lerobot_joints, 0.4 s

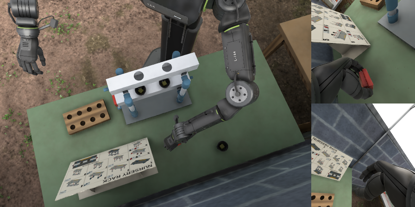R joints 96 74 -85 112 77 -51 25, 553 -280 479, 24 9 -97, 91 33 26, 24, tips 13 21 104, 18 57 105, 3 58 105, -10 58 102, -23 60 92. L joints 74 40 -121 76 75 -31 13, 519 262 77, -23 27 -93, -78 52 35, 45, tips 12 -12 104, 17 -71 105, 3 -69 105, -10 -64 103, -23 -66 92. Torso joints 858. Base. Camera 647 228 1215, -22 -12 -97, -46 89 0
{"right_j1.pos": 96.3, "right_j2.pos": 74.0, "right_j3.pos": -84.7, "right_j4.pos": 112.5, "right_j5.pos": 76.6, "right_j6.pos": -50.7, "right_j7.pos": 24.6, "right_grip.pos": 30, "right_thumb_x.pos": 12.6, "right_thumb_y.pos": 21.1, "right_thumb_z.pos": 104.3, "right_index_x.pos": 17.8, "right_index_y.pos": 57.3, "right_index_z.pos": 105.0, "right_middle_x.pos": 3.4, "right_middle_y.pos": 57.7, "right_middle_z.pos": 105.0, "right_ring_x.pos": -10.4, "right_ring_y.pos": 58.3, "right_ring_z.pos": 101.8, "right_little_x.pos": -22.9, "right_little_y.pos": 59.8, "right_little_z.pos": 91.6, "left_j1.pos": 74.4, "left_j2.pos": 40.4, "left_j3.pos": -121.2, "left_j4.pos": 75.7, "left_j5.pos": 75.3, "left_j6.pos": -31.3, "left_j7.pos": 12.6, "left_grip.pos": 56, "left_thumb_x.pos": 12.3, "left_thumb_y.pos": -12.3, "left_thumb_z.pos": 104.3, "left_index_x.pos": 17.3, "left_index_y.pos": -71.3, "left_index_z.pos": 105.2, "left_middle_x.pos": 3.1, "left_middle_y.pos": -68.9, "left_middle_z.pos": 104.9, "left_ring_x.pos": -10.4, "left_ring_y.pos": -64.4, "left_ring_z.pos": 102.5, "left_little_x.pos": -23.1, "left_little_y.pos": -66.2, "left_little_z.pos": 91.8, "t1.pos": 858.2, "forward.pos": 0.0, "left.pos": 0.0, "turn_left.pos": 0.0}

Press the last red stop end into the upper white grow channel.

{"right_j1.pos": 96.3, "right_j2.pos": 74.0, "right_j3.pos": -84.7, "right_j4.pos": 112.4, "right_j5.pos": 76.6, "right_j6.pos": -50.7, "right_j7.pos": 24.6, "right_grip.pos": 29, "right_thumb_x.pos": 12.7, "right_thumb_y.pos": 21.1, "right_thumb_z.pos": 104.1, "right_index_x.pos": 17.8, "right_index_y.pos": 57.4, "right_index_z.pos": 105.0, "right_middle_x.pos": 3.5, "right_middle_y.pos": 57.0, "right_middle_z.pos": 105.0, "right_ring_x.pos": -10.6, "right_ring_y.pos": 59.0, "right_ring_z.pos": 101.8, "right_little_x.pos": -23.0, "right_little_y.pos": 59.6, "right_little_z.pos": 92.1, "left_j1.pos": 69.0, "left_j2.pos": 48.8, "left_j3.pos": -113.3, "left_j4.pos": 74.3, "left_j5.pos": 96.9, "left_j6.pos": -29.1, "left_j7.pos": 1.2, "left_grip.pos": 38, "left_thumb_x.pos": 13.6, "left_thumb_y.pos": -31.5, "left_thumb_z.pos": 100.4, "left_index_x.pos": 17.2, "left_index_y.pos": -55.0, "left_index_z.pos": 103.3, "left_middle_x.pos": 3.3, "left_middle_y.pos": -63.6, "left_middle_z.pos": 103.9, "left_ring_x.pos": -10.4, "left_ring_y.pos": -64.8, "left_ring_z.pos": 102.5, "left_little_x.pos": -23.2, "left_little_y.pos": -66.8, "left_little_z.pos": 91.8, "t1.pos": 858.2, "forward.pos": -0.1, "left.pos": 0.0, "turn_left.pos": 0.0}
